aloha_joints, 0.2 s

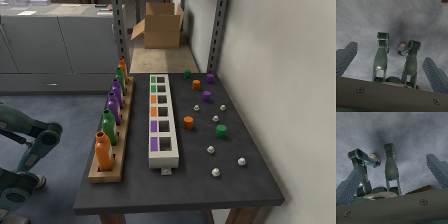R joints 156 45 -119 101 -44 103 -130, 351 -224 310, 0 0 -100, 0 -100 0, 110. L joints 151 25 -120 87 -38 97 -130, 398 124 319, 0 0 -100, 0 -100 0, 110. Torso joints 252. Base. Camera 742 -706 420, 7 79 -60, 100 -7 3
[2.633, 0.433, -2.090, 1.512, -0.655, 1.693, -2.264, 1.00, 2.720, 0.782, -2.082, 1.763, -0.762, 1.803, -2.275, 1.00, 0.252, 0.000, 0.000, 0.000]

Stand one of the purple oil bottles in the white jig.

[2.633, 0.433, -2.090, 1.512, -0.655, 1.693, -2.265, 1.00, 2.720, 0.781, -2.082, 1.762, -0.762, 1.803, -2.275, 1.00, 0.252, 0.014, -0.012, 0.102]
